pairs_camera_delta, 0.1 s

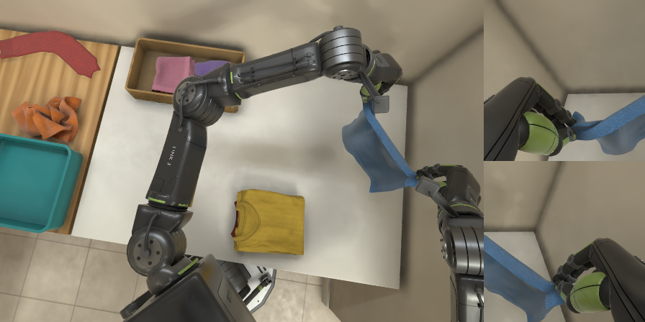R 390 39 577, -6 -5 100, 76 -66 2, 0, tips 19 49 121, 23 57 126, 8 53 126, -13 49 122, -27 50 109. L 298 -149 611, 18 30 94, -90 43 3, 0, tips 15 -37 125, 22 -51 126, 4 -50 125, -13 -47 122, -27 -49 109. Base. Camera 897, 0 -19 -98

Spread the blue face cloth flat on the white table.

R: position x=+5 y=+9 z=-27 rotation rx=+0.4 ry=+0.8 rz=-1.1 thumb thumb_x=+4 thumb_y=+35 thumb_z=-25 index index_x=-5 index_y=-29 index_z=-15 middle middle_x=-3 middle_y=-12 middle_z=-8 ring ring_x=+0 ring_y=+0 ring_z=+0 little little_x=+0 little_y=+0 little_z=+0 | L: position x=-6 y=+13 z=-26 rotation rx=-0.1 ry=+0.9 rz=-0.2 thumb thumb_x=+7 thumb_y=-50 thumb_z=-33 index index_x=-4 index_y=+30 index_z=-17 middle middle_x=+1 middle_y=+14 middle_z=-8 ring ring_x=+0 ring_y=+0 ring_z=+0 little little_x=+0 little_y=-1 little_z=+0 | base forward=+0 left=+0 turn_left=+0.0
